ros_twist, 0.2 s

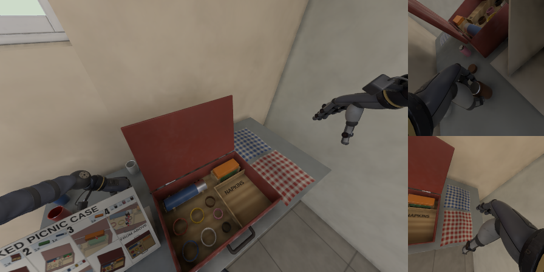R 449 -414 469, 0 0 -100, 100 0 0, 96, tips 15 -12 123, 21 106 124, 4 106 125, -13 107 122, -28 104 102. L 459 365 56, 0 0 -100, -32 95 0, 22, tips 15 -20 124, 15 -70 125, 6 -44 69, -10 -41 62, -21 -40 56. Base. Head -3 42. Camera 134 -4 732, 75 -4 -67, -5 -100 0

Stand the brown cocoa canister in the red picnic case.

right_twist: {linear: {x: 0.000, y: 0.000, z: 0.000}, angular: {x: 0.00, y: 0.00, z: 0.00}}
right_gripper: {position: 0.096}
right_thumb: {thumb_x: 0.000, thumb_y: 0.000, thumb_z: 0.000}
right_index: {index_x: 0.000, index_y: 0.000, index_z: 0.000}
right_middle: {middle_x: 0.000, middle_y: 0.000, middle_z: 0.000}
right_ring: {ring_x: 0.000, ring_y: 0.000, ring_z: 0.000}
right_little: {little_x: 0.000, little_y: 0.000, little_z: 0.000}
left_twist: {linear: {x: 0.000, y: 0.000, z: 0.000}, angular: {x: 0.00, y: 0.00, z: 0.00}}
left_gripper: {position: 0.007}
left_thumb: {thumb_x: 0.000, thumb_y: 0.000, thumb_z: 0.000}
left_index: {index_x: 0.000, index_y: 0.000, index_z: 0.000}
left_middle: {middle_x: 0.000, middle_y: 0.000, middle_z: -0.009}
left_ring: {ring_x: 0.000, ring_y: 0.000, ring_z: -0.012}
left_little: {little_x: -0.003, little_y: 0.005, little_z: -0.004}
cmd_vel: {linear: {x: 0.000, y: 0.000}, angular: {z: 0.00}}
head: {pan: 0.00, tilt: 0.00}
